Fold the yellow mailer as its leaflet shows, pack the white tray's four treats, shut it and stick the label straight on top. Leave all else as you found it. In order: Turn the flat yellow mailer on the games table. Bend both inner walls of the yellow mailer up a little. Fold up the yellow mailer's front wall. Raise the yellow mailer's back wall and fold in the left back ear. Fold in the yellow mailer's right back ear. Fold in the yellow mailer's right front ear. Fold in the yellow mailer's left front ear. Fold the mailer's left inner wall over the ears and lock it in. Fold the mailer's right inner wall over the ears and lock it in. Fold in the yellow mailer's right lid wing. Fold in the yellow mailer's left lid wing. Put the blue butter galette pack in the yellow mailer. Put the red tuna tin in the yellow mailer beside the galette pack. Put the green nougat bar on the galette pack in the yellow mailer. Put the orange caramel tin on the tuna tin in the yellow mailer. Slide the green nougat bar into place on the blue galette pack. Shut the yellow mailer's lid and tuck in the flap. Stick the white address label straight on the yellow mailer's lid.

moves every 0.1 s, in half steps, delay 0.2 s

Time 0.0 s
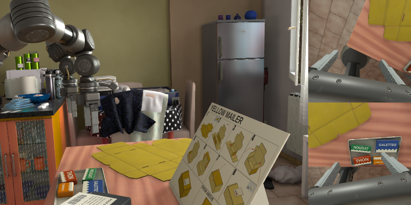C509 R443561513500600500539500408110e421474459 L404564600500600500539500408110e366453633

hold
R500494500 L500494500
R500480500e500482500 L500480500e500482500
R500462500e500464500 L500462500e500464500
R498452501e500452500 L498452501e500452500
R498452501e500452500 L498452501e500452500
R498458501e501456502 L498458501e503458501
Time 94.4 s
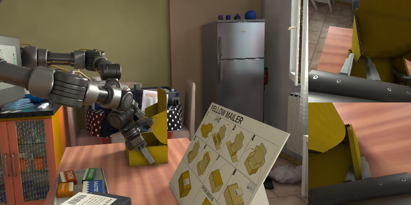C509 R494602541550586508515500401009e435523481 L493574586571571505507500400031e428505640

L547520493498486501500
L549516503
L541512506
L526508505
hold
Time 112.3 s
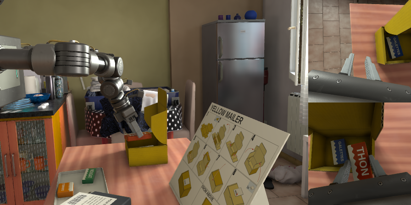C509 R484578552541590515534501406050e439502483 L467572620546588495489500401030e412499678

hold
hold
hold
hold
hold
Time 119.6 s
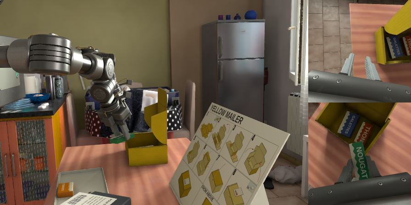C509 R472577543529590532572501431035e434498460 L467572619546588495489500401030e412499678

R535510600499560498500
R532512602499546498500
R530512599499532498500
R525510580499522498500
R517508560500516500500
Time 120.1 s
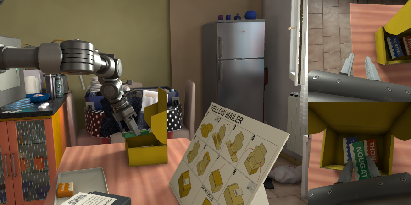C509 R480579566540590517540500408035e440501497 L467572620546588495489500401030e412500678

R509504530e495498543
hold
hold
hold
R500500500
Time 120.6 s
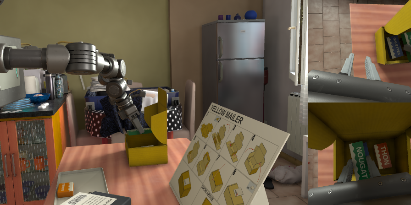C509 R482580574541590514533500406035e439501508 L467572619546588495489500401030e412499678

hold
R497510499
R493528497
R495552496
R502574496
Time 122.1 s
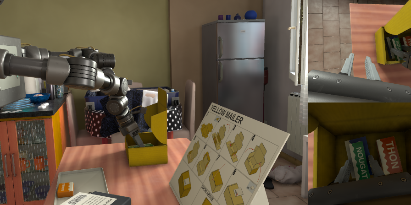C509 R482597574541590514533500406046e437513508 L467572620546588495489500401030e412499678

hold
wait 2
R492476498502494499500e505478490
R481448493502488499500
R474420473500482500500
R468410451500474500500
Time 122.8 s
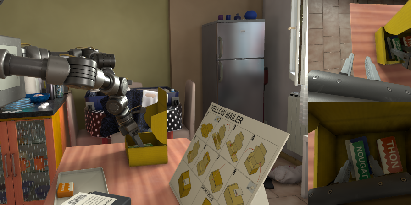C509 R481594574541590516536500407046e438509505 L468572620546588495489500401030e412499678

R472420419500456500500
R478446394500440500500e492454344
R480472379498434501500
R475482375500434500514
R461492381501438502500
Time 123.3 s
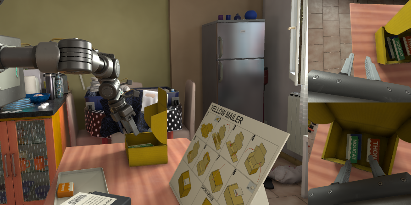C509 R474576552531590531571500429046e438497474 L467572619546588495489500401030e412499678

R447496385500440500500
R433500393500444500500e443488387
R426504397500450500500
R422508398499456503500
R420510399499458503500
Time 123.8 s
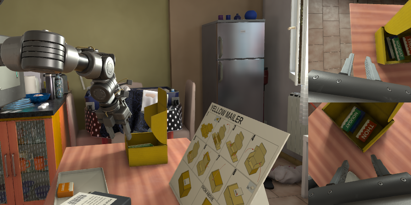C509 R462575526514590542595499469060e425495442 L467572619546588495489500401030e412499678

R421508401500462500500
R421508401500466500500
R419510402498470501500
R422514407498474501500
R427538411498476501500
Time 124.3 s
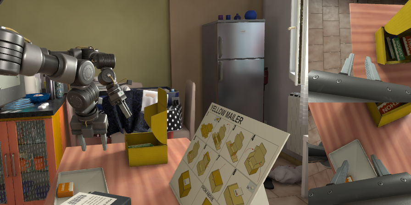C509 R440577498498590544600499505060e406495420 L467572619546588495489500401030e412499678

R440560424501478502500
R463568450501482502500
R484562477498488501500e504516502
R497538495
hold
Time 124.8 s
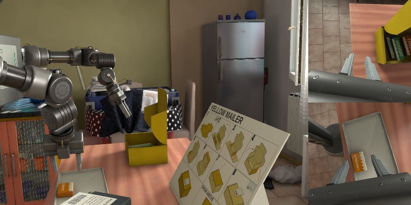C509 R427591481490590543597500522060e395500413 L467572619547588495489500401030e412499678

R498498501500500500500
hold
R499502498
R500508500
R498516504
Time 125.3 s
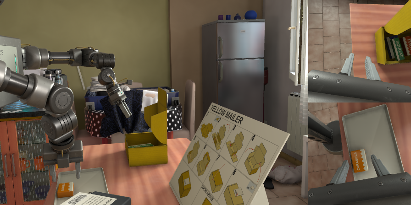C509 R427592481490590543597500523060e395500413 L467572619547588495489500401030e412500678

R495526503
R494532501500502500500
R496530500
R500522500
R500512500
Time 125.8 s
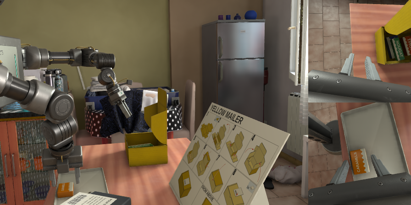C509 R426598482490590543597501522060e396504414 L467572619546588495489500401030e412500678

R500504500500500500495
hold
hold
hold
hold
hold
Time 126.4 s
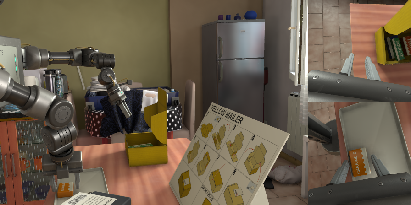C509 R426600482490590543597500522060e397504414 L467572619546588495489500401030e412500678

hold
R500500500500502500495
hold
R500500500500500500495
hold
R500500500499500498495
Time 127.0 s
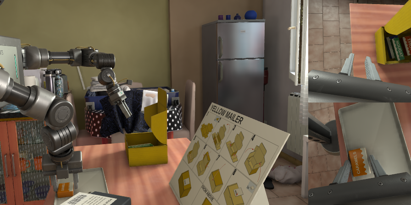C509 R426600482490590543598501522047e397504414 L467572619546588495489500401030e412500678

hold
R500500500500500500500
R500496500
R500478500500496500500
R500452500500492500500
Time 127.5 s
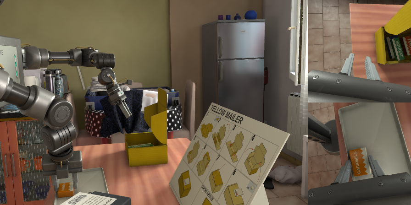C509 R426600482490590543598500522046e397504414 L467572619546588495489500401030e412500678

R502422503500496500500
R505402509500504500500
R519404528500518500500e496458498
R535418546501532502500
R555448567501540502500
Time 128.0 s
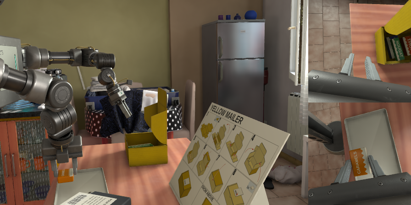C509 R427584483491590543598500522046e394496412 L467572619546588495489500401030e412500678

R567474579500544500500
R571492586500546500500
R571496586502550499500
R571498586502554499500
R571500586502558499500e574500576
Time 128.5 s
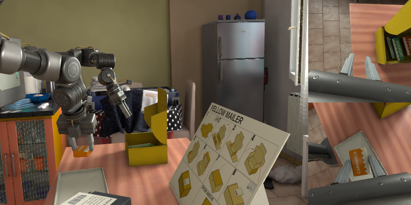C509 R442574501506590543599501485046e408494423 L468572619546588495489500401030e412500678

R572500587500562500500e578492590
R572498587499564498500
R571500586499568498500
R571500586500568500500
R570506584500562500500
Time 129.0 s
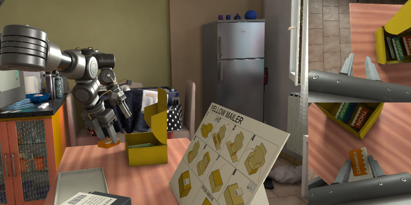C509 R462574526530590532573500432046e427493446 L468572620546588495489500401030e412500678

R570508584499552498500
R571514586499540498500
R568516581500528500500
R556516565500520500500e514512592
R541512545502514499500e511504568
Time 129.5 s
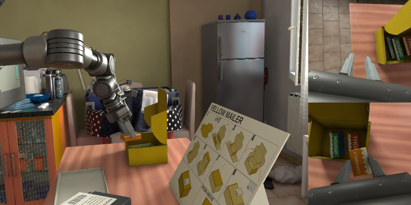C509 R478576546540590518541500409046e439495479 L467572620546588495489500401030e412500678

R521506523e504502533
R506504506
R501498497500500500500
R501498497
R502502499
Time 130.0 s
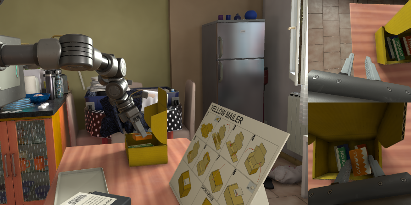C509 R485579555541590515534500406046e440496489 L467572619546588495489500401030e412499678

R504518500
R511540498
R517566497
R520580497
R513564499
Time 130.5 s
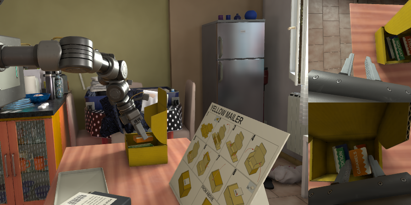C509 R487584554541590515533500406046e440502490 L467572620546588495489500401030e412499678

R504534500
R498512501
R497506502499500498514
hold
R500500500500500500500
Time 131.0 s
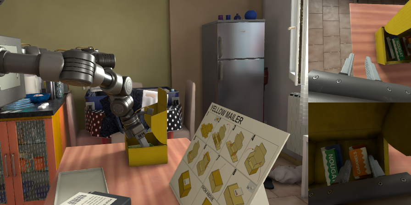C509 R489596554541590515533500406046e439509491 L467572620546588495489500401030e412499678

hold
hold
hold
hold
R500484500e502484499
R499468503e503474501
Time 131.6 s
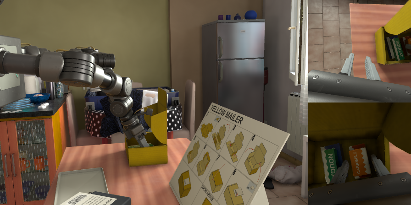C509 R489596554541590515533500406060e439509491 L467572619546588495489500401030e412499678

R494462520e503470517
R484468543500500500495e502482534
R479480562e500490554
R478494572
R480512568500502500495
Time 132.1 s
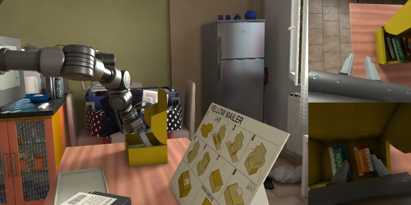C509 R487589560541590515533500406060e440503497 L467572619546588495489500401030e412499678

R481524558500502500497
R487532533
R496534512
R500528500
R499520498
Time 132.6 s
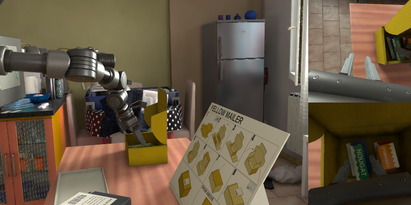C509 R483594573542590514532500405052e438508509 L467572620546588495489500401030e412499678

R500510500
hold
hold
R499500498500500500495
hold
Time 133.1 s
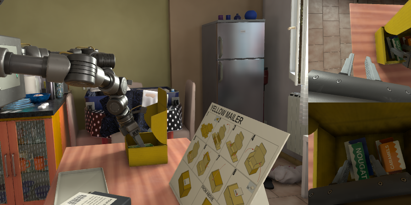C509 R483597573542590514532500405052e438510509 L467572620546588495489500401030e412499678

hold
R500498500500500500495
hold
R500498500500500500495
hold
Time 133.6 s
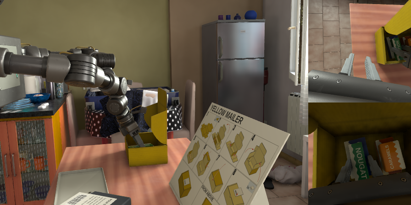C509 R483597573542590514532500405042e438510509 L467572620546588495489500401030e412499678

R500500500500500500495
hold
R500500500500500500495
hold
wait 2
R504498502
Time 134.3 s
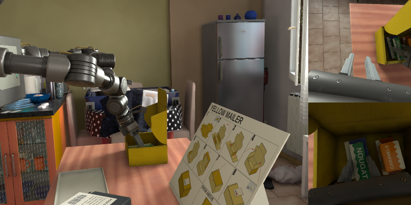C509 R483597573542590514532500405035e438510509 L467572619546588495489500401030e412499678

R509496504
R515498505
R518500506
R514502503
R505502501500500500513
hold
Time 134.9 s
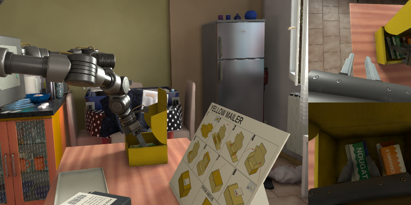C509 R486597574541590514532500405035e437511511 L467572620546588495489500401030e412499678

R500500500
hold
hold
hold
R492478498 L483492487
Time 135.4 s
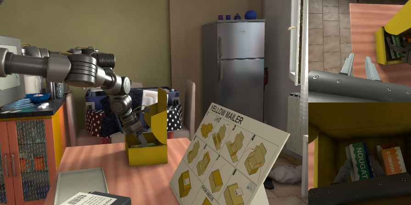C509 R486597574541590514533500405048e437511511 L467572620546588495489500401030e412499678

R484454496e507464484 L470482469e511472479
R475428489e509446473 L483460440e532438448
R469414476500500500540e511440460 L509442415500502500500e543420420
R474426446504502502540e510450428 L531430401499506491500e537428419
R485452413507504503540e509470396 L541430402499510482470
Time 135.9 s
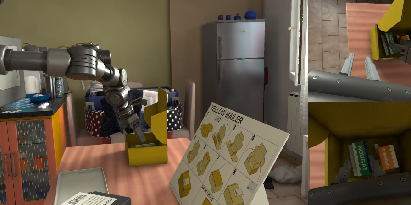C509 R482584573542590514533500405048e439502506 L465565609547588494488500401030e417489669

R493474392509506504540e501484375 L543432406496516470500
R495482391510506505540e494488375 L544434408491522461500
R495484391510508505540 L547434411488524458500
R498484393510508505540 L556432415487526456500
R517496396509508504540 L568438419485526455500
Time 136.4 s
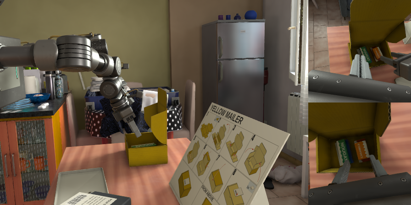C509 R480576547540590519528508404068e439496477 L476548585566573482474500404000e422483657

R541510405509506504528 L578442424481526458500e502544515
R562526420508504502500 L587446431480524459500e501552513
R568540438 L592448440480524459500e503556505
R546550465 L599466451479522461500e506558491
R521556488 L604482463480518468500
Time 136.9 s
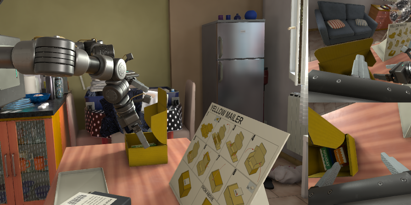C509 R492581524538589524523516404110e433501458 L499532563581538455451500413000e423493657

R504560500 L589502481488510479500
R499562503e502536515 L565516496
R498542501e502522511 L536514502
hold
R497530499492500502500
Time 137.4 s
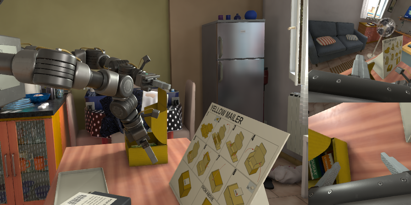C509 R492592523538589526523518404110e432508458 L515532560581525447446500416000e426502650

hold
hold
hold
L495498499
L497498499
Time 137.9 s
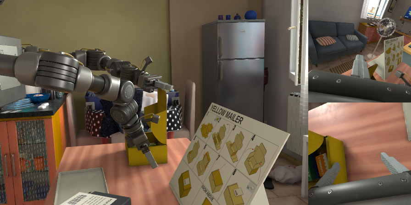C509 R493594524538589524523516404110e433509460 L516533560582525448446500416000e426503650

L498498501
hold
hold
L497498499
hold
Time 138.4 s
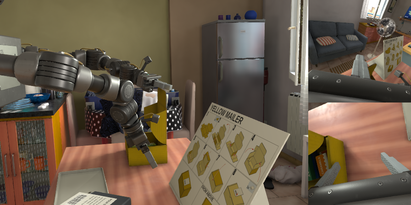C509 R493594524538589524523516404110e433509460 L515533560581525448446500416000e426502650

R500482500 L491494501500502500500
R500448500 L474482504
R500432500 L478484506
R499448503 L506502510
R499480505500502500500 L526518508500502500500e502506492
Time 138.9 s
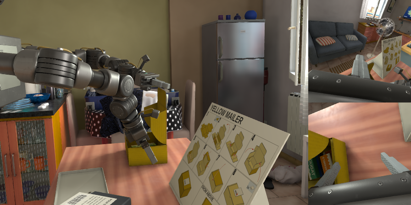C509 R493586524539589524523516404110e433504458 L512530560581525447445500416000e425501653

R501506506e505498511 L523516503
R500518507
R499518505
R496530505
R498548501
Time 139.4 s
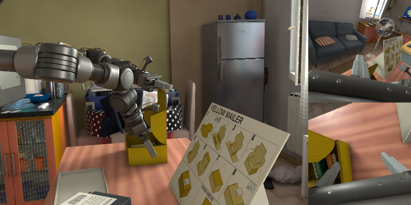C509 R493586525539589523522516404110e433504460 L515533561581525446444500417000e425502651

R500552500
R499540494
R499538494
hold
hold
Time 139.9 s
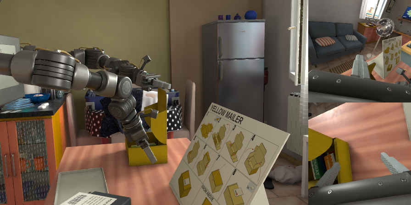C509 R493589526540587528522521405110e432509458 L514532561581524446445500417000e425502651

hold
hold
L510504501
L514508501
L514510501
L512508500
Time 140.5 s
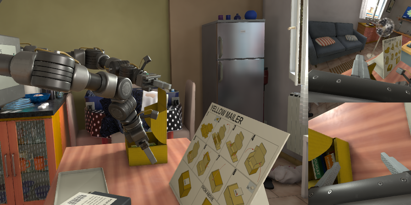C509 R493590526539587529522522405110e432509458 L515532562581524446445500417000e425502651

hold
hold
L502506499
L487508498
L468512498
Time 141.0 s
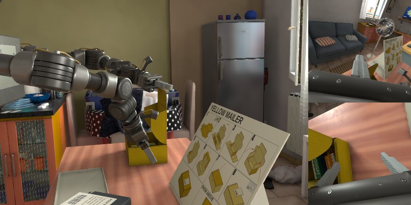C509 R493590526539587529522522405110e432509458 L516533562581524446445500417000e425502651

L453514496499500498500
L448516492498500497500
L456520494494500490500e491526520
L469524495489500486500e491540512
L479530496488502484500
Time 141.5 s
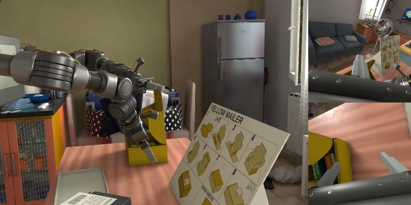C509 R493590526540587529522522405110e432509458 L505534560582521446445500417000e423506656

L485536498490502483500
R499532494486500504500 L490544499490500483500
L491554501490500483500
L496560505491500485500
L500550507489500486500
